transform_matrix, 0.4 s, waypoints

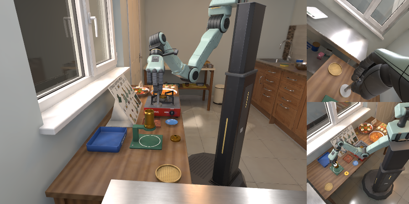R 28 641 314, -5 6 -100, -61 79 8, 2, tips 20 45 148, 30 67 150, 8 64 149, -13 51 67. Base. Camera -546 1249 561, 66 -66 -35, -71 -71 -1
matrix: -0.795 -0.605 -0.046 0.028 -0.607 0.792 0.064 0.641 -0.003 0.079 -0.997 0.314; gripper: 0.002; thumb: 0.020 0.045 0.148; index: 0.030 0.067 0.150; middle: 0.008 0.064 0.149; ring: -0.013 0.051 0.067
base: 0.000 0.000 0.000

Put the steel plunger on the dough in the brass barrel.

matrix: -0.795 -0.605 -0.044 0.084 -0.607 0.792 0.061 0.649 -0.002 0.075 -0.997 0.297; gripper: 0.000; thumb: 0.020 0.052 0.146; index: 0.030 0.063 0.149; middle: 0.008 0.061 0.148
